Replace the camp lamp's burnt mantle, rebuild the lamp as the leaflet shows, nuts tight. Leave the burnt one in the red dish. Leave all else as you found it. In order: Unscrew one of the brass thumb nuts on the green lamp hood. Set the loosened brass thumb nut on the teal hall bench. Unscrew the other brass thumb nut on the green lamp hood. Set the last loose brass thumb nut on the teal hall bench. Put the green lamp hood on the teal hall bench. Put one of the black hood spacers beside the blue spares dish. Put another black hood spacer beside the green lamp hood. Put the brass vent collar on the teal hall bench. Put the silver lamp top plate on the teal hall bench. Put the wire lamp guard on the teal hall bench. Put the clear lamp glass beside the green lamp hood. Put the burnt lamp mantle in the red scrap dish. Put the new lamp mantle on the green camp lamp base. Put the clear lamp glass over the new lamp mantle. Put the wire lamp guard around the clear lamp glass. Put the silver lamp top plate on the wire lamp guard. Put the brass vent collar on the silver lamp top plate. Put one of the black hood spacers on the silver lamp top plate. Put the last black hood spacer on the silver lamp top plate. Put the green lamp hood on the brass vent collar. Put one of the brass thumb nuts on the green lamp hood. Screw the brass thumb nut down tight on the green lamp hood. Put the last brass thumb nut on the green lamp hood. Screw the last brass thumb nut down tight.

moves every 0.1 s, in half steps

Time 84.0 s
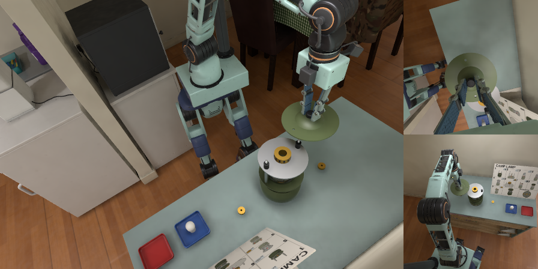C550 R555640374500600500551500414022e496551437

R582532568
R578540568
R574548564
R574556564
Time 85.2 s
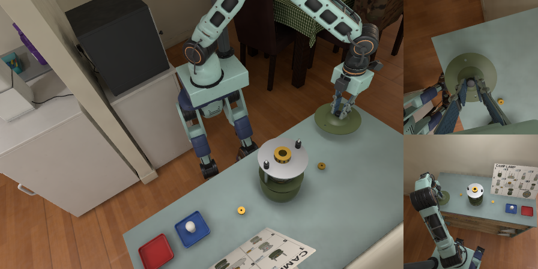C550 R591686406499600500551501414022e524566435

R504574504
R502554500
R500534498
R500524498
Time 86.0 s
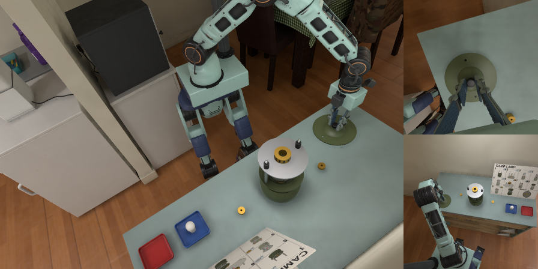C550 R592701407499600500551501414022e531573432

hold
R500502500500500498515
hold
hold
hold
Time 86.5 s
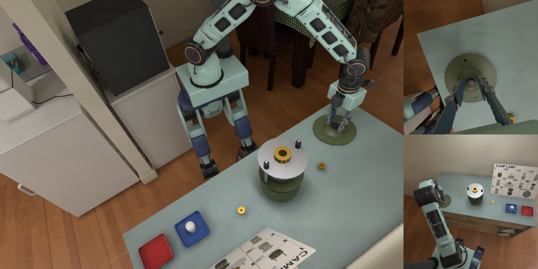C550 R592702407500600500551500414038e530573432

hold
hold
R498492500
R498478500
R498458498500500500492
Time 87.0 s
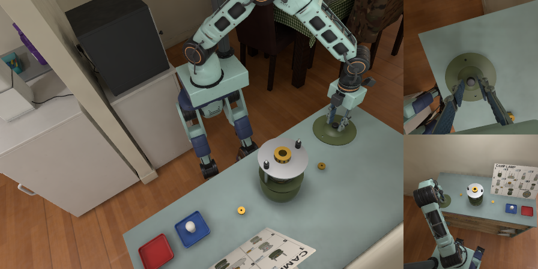C550 R592699407500600500551500414038e529572432

R494438496
R482422484
R464414468500500502500
R452416456
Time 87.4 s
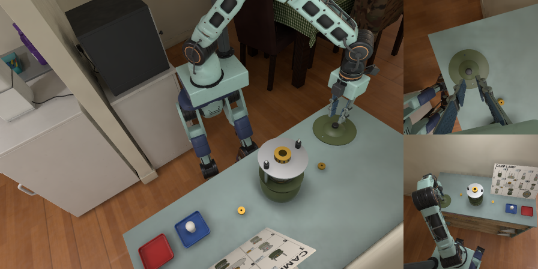C550 R588684403500600500551500414030e521564434

R446424450
R442432446
R436434440
R434438440
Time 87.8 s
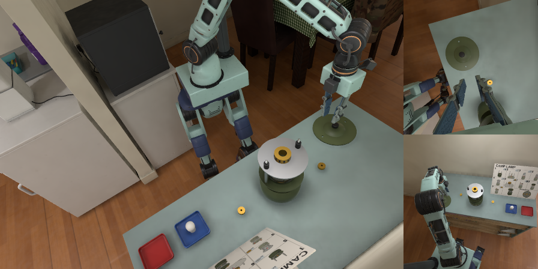C550 R576668391500600500551500414030e509558434

R434440438e462480504
R434446438
R432448434
R430452434
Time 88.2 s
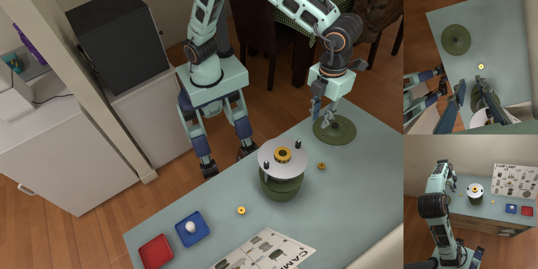C550 R562656377501600500551500414030e501554434

R428452432
R432460440
R440470444
R454484456
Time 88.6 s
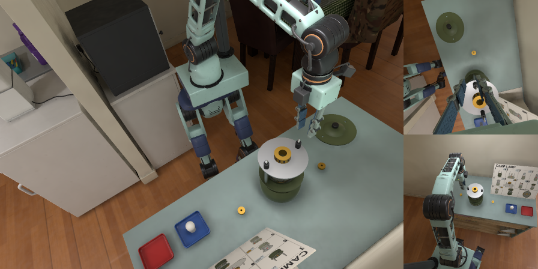C550 R549648365501600500551500414030e496553431

R470498472
R486504488
R496502496
hold
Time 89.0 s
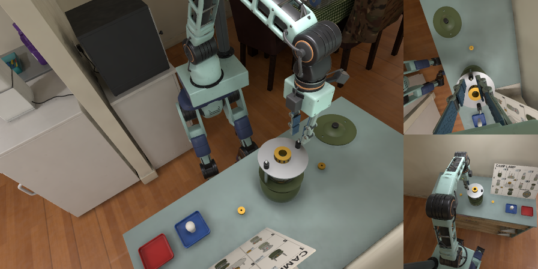C550 R543647360500600500551500414030e495554430

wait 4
R502500500
hold
hold
hold
R498508500
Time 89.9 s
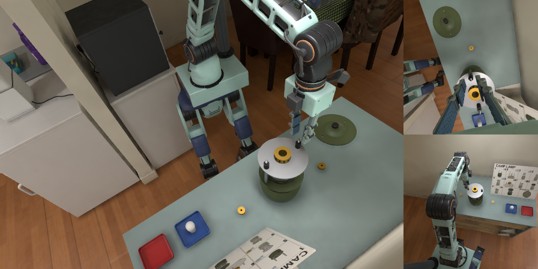C550 R543647360500600500551500414030e495554430

R498520500
R500534500
R500542500
R500538500
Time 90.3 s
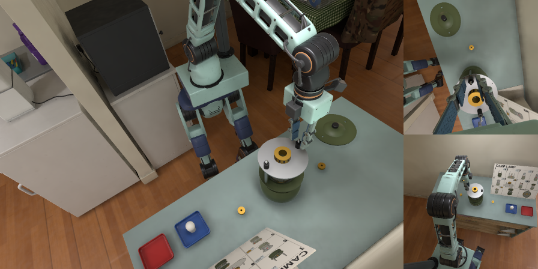C550 R543654360500600500551500414030e496554428

R500530500
R500518500
R500510500
R500504500
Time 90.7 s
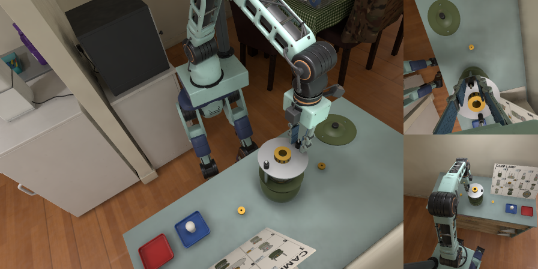C550 R543658360500600500551500414030e496555427

hold
R500500500500500500482
hold
hold
hold
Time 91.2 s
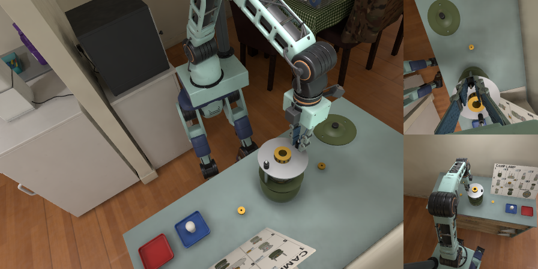C550 R543658360500600500551500414015e496555427

hold
hold
R500500500500500500496
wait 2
R500486500
R500470500
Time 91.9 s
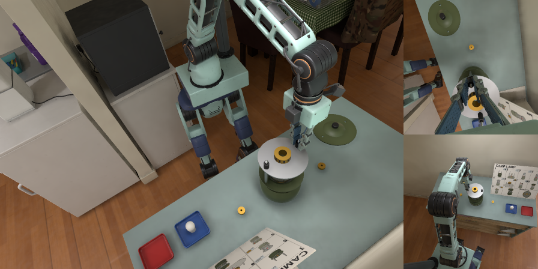C550 R543656360500600500551500414015e496555427

R500456500
R500450500
R500448500
R498450500
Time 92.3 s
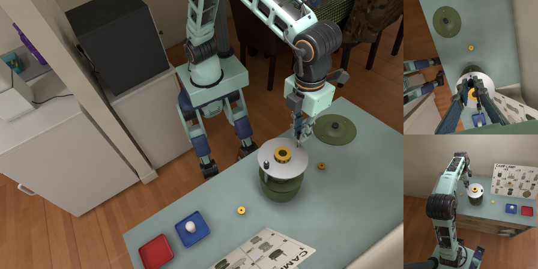C550 R543645360500600500551500414015e495553430

R486462494
R468474486
R442484474
R420492466
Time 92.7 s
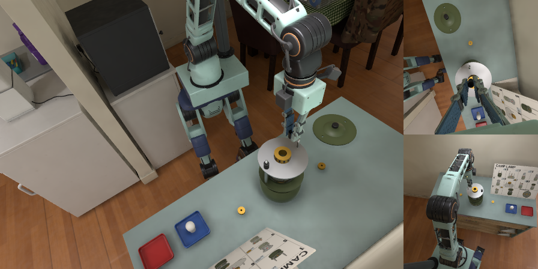C550 R534640356500600500552500414015e492552431

R408502461
R404512459500502502500
R404522457
R408530459
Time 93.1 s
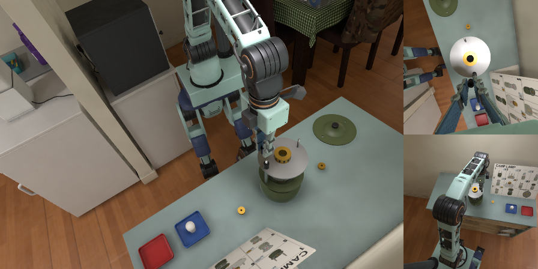C550 R516642348500600500551500414015e486552428

R410540461
R414548463
R418556466
R426564468e490518466
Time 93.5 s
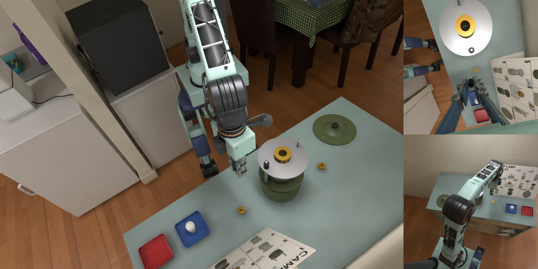C550 R496654338500600500551500414015e481555421

R434574472
R440582474
R446588476
R456592480
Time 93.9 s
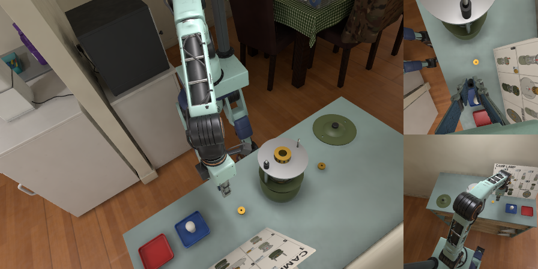C550 R483673333500600501551500414015e479561412

R466598486
R474600488498498502500
R482596492
R490588496
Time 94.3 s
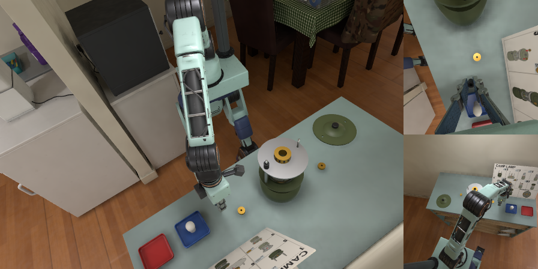C550 R478694331499600500551501414015e477570402

R496568498
R498550498
R500534498
R500522500
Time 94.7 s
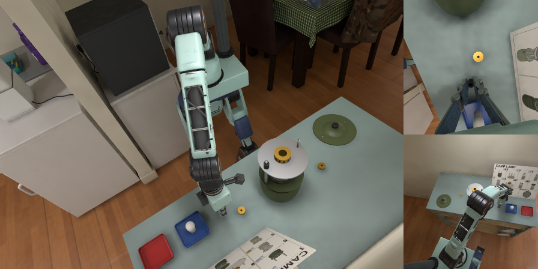C550 R478703330499600500551500414015e477575397

R500514500
R500508500
hold
hold
R500500500500500498515
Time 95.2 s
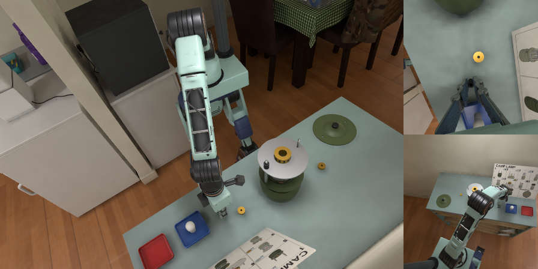C550 R478706330499600500551500414015e477576396

hold
hold
hold
R500498500
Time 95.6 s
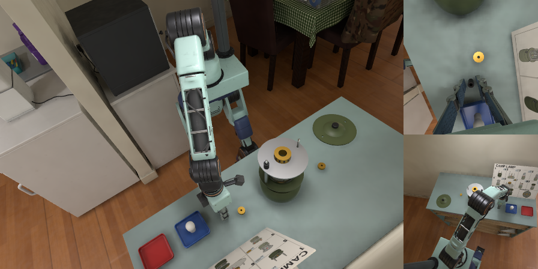C550 R478706330500600500551500414030e476576396

R500486500e510494506
R500470502e510486514
R504442502e504472524
R504420502
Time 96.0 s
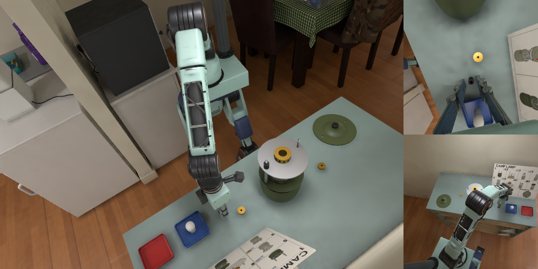C550 R478701330500600500551500414030e477573399

R512406504
R524402510
R536404512
R546408516
